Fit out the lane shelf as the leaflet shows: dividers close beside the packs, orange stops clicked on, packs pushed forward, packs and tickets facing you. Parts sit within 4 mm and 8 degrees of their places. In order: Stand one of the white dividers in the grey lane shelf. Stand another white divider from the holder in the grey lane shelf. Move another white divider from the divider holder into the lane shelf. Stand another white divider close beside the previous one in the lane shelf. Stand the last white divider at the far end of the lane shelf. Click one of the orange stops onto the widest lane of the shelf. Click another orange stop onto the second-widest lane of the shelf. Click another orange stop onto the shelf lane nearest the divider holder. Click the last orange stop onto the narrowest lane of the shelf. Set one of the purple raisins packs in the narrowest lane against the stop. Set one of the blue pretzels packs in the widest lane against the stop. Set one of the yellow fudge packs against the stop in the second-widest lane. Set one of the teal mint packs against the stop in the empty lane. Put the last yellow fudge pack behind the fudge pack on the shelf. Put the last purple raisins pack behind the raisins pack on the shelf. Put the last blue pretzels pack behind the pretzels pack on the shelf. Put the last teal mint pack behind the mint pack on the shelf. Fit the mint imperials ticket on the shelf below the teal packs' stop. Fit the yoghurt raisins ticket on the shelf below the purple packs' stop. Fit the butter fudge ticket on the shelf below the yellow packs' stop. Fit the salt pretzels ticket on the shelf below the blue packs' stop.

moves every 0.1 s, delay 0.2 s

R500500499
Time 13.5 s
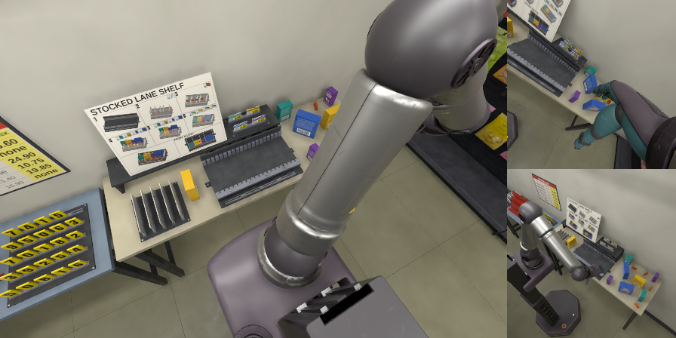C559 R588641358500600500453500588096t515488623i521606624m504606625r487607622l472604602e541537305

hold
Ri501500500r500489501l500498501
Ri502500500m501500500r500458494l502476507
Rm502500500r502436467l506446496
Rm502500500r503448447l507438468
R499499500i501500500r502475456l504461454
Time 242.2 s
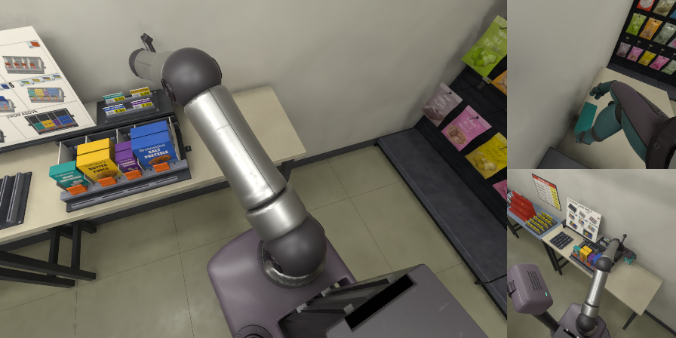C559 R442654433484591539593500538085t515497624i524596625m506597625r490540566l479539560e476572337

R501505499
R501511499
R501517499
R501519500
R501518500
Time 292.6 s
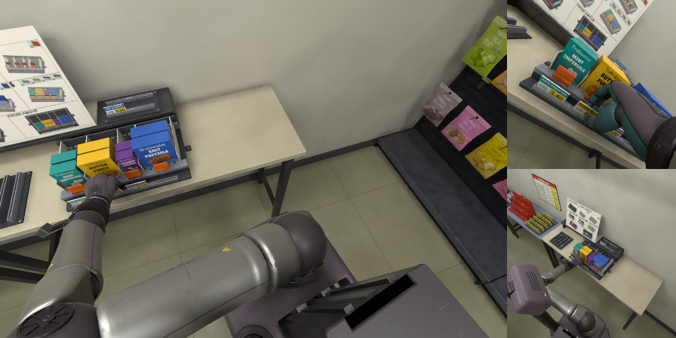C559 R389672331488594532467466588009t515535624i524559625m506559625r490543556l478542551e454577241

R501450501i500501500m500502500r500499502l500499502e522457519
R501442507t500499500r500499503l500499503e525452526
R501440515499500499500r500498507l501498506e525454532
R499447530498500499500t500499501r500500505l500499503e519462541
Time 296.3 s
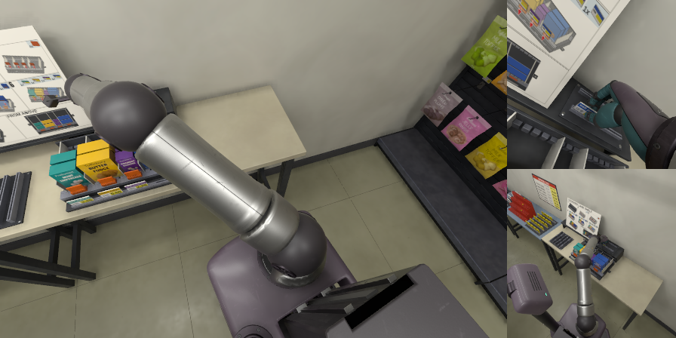C559 R384650399495599515468485594000t515541625i524554626m507554625r490541564l479539557e458568311

R501497500r500500497l500500498
R501490500r499500497l500500498
R502481499
R503471497501500501500t501513496r500501497l500501498
R505467492502500501500
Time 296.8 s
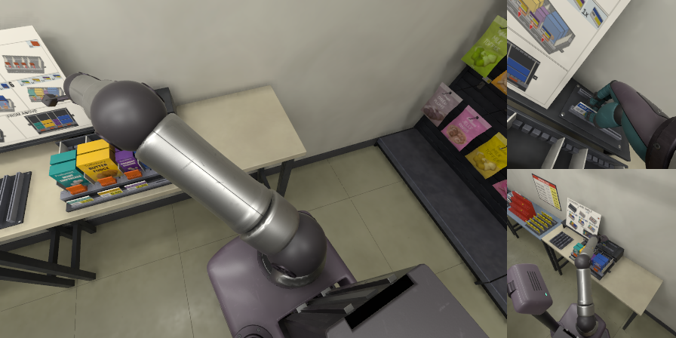C559 R383648399495599515468485594000t515541625i524554626m506554625r490541559l479540554e458567311

R511470475505500501500
R519478458507500502500i499493497r499501498l500501499
R530485445508500503500
R538490443507501503500
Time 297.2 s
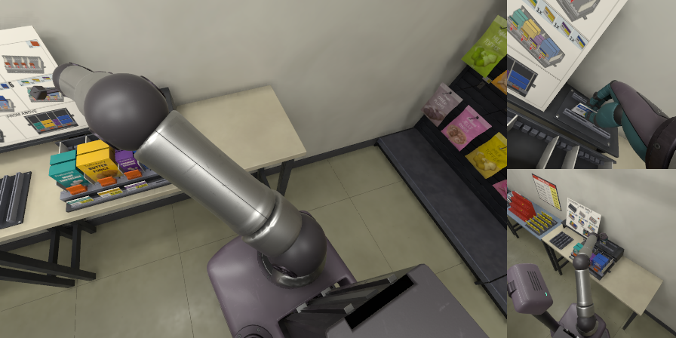C559 R385638395494598518468481593000t514541625i524553626m506555625r490541557l479541552e461562307

R545493445505501502500
R548496448503501501500e523476443
R549497449503500501500e527480446
R549497450503500500500e528484446
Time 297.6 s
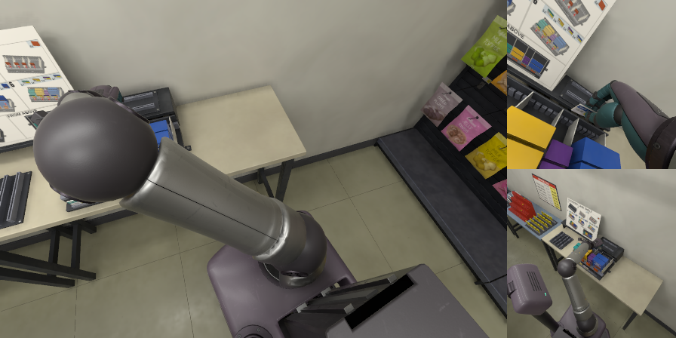C559 R398635376491596526469472591000t514540625i524553625m506555625r490542556l478541551e466550285

R549498449503500500500
R549499450503501500500
R548509451
R544521455502500500500
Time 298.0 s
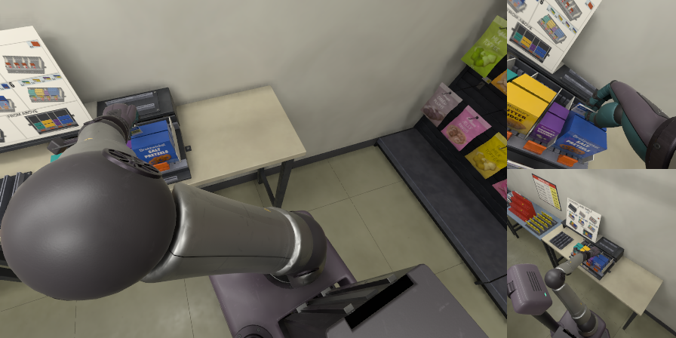C559 R414634359490595529470469590000t514540625i524553625m506555625r490542556l478541551e475544265

R534538465502500500500
R523551477502500500500
R512558489
R506556497
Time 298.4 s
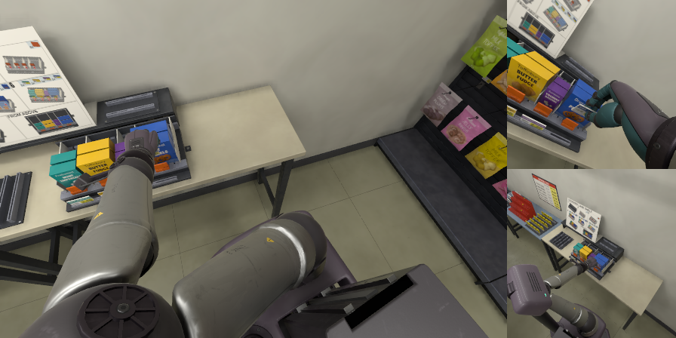C559 R427642345489594532470466589000t514540625i524553625m506555625r490542556l478541551e479550243

R503546500
R502534501
R502519501t503513495i498494498r500501500
hold
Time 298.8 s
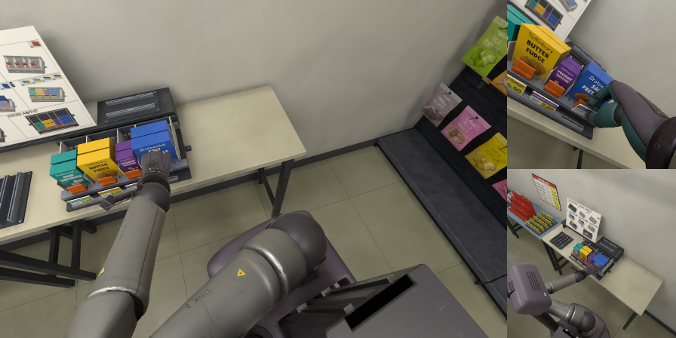C559 R430661343489594533470466589000t514540625i524553625m506555625r490542556l478541551e464577228

hold
hold
hold
hold
R500500500
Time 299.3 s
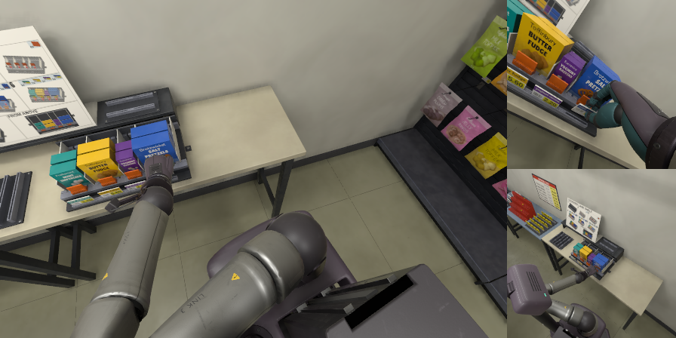C559 R430664343489594532470466589000t515541625i524553626m506555625r490543556l478541551e461584226

hold
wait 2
R500505502499502501500
R499510503498504501500
R499515504497505501500
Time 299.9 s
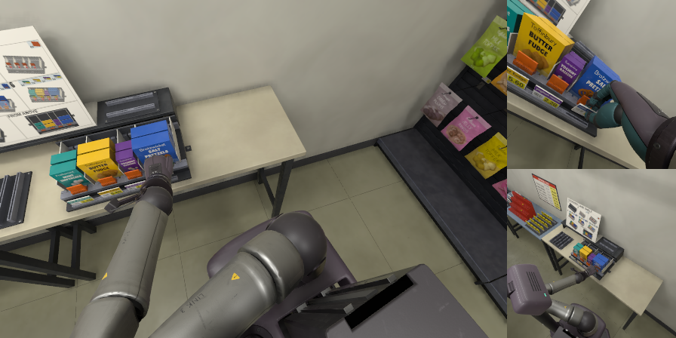C559 R430664343489594532470466589000t515541625i524553626m506555625r490543556l478541551e461583226

R500515503497505501500
R500514502
R500512502
R500510503
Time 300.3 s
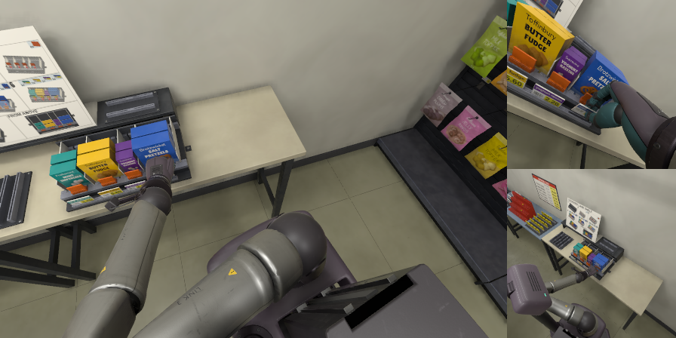C559 R429669344490595530475468591000t515541625i524553626m506555625r490543556l478541551e458583230

R500508505e493515500
R499506504
hold
hold
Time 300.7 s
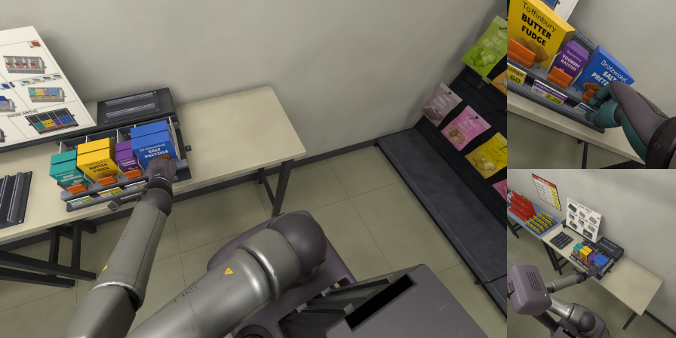C559 R429672345490595530477469592000t514541624i524553626m506555625r490543556l478541551e456587230

hold
R501499500t501506498i499496498m500497498
R501498499t499500500i500499500m500499500
R501497497t500498500i500502500m500502500
